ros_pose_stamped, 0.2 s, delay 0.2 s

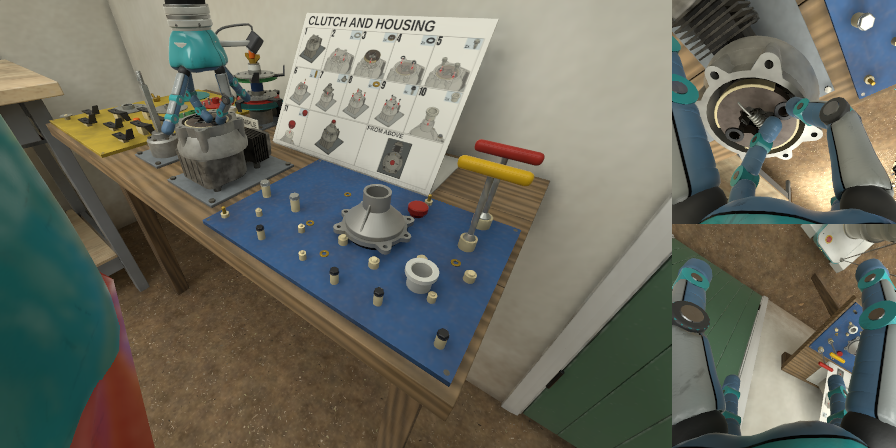R 383 -249 1301, 0 0 -100, 0 100 0, 126, tips 0 -73 123, 72 0 123, 0 72 123, -72 0 123. L 330 583 930, 0 1 -100, 40 -92 -1, 10, tips 0 12 123, 93 0 111, 0 -12 123, -93 0 111. Base. Head 47 37. Camera 135 64 1091, 54 58 -61, 73 -68 0
right_pose: {position: {x: 0.3827, y: -0.2488, z: 1.3012}, orientation: {x: 0.000, y: -1.000, z: 0.000, w: 0.001}}
right_gripper: {position: 0.1261}
right_thumb: {thumb_x: 0.0000, thumb_y: -0.0726, thumb_z: 0.1232}
right_index: {index_x: 0.0724, index_y: 0.0000, index_z: 0.1233}
right_middle: {middle_x: 0.0000, middle_y: 0.0724, middle_z: 0.1233}
right_ring: {ring_x: -0.0724, ring_y: 0.0000, ring_z: 0.1233}
left_pose: {position: {x: 0.3302, y: 0.5832, z: 0.9304}, orientation: {x: -0.979, y: -0.205, z: -0.002, w: 0.004}}
left_gripper: {position: 0.0100}
left_thumb: {thumb_x: 0.0000, thumb_y: 0.0115, thumb_z: 0.1230}
left_index: {index_x: 0.0931, index_y: 0.0000, index_z: 0.1114}
left_middle: {middle_x: 0.0000, middle_y: -0.0118, middle_z: 0.1226}
left_ring: {ring_x: -0.0931, ring_y: 0.0000, ring_z: 0.1114}
base: {forward: 0.0000, left: 0.0000, turn_left: 0.000}
head: {pan: 0.823, tilt: 0.653}

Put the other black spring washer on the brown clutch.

right_pose: {position: {x: 0.3827, y: -0.2487, z: 1.3012}, orientation: {x: 0.000, y: -1.000, z: 0.000, w: 0.000}}
left_pose: {position: {x: 0.3307, y: 0.5834, z: 0.9354}, orientation: {x: -0.979, y: -0.205, z: -0.002, w: 0.004}}
left_gripper: {position: 0.0007}
left_thumb: {thumb_x: 0.0000, thumb_y: 0.0076, thumb_z: 0.1210}
left_index: {index_x: 0.0923, index_y: 0.0000, index_z: 0.1116}
left_middle: {middle_x: 0.0000, middle_y: -0.0066, middle_z: 0.1199}
left_ring: {ring_x: -0.0921, ring_y: 0.0000, ring_z: 0.1117}
base: {forward: -0.0003, left: 0.0000, turn_left: 0.000}
head: {pan: 0.822, tilt: 0.652}
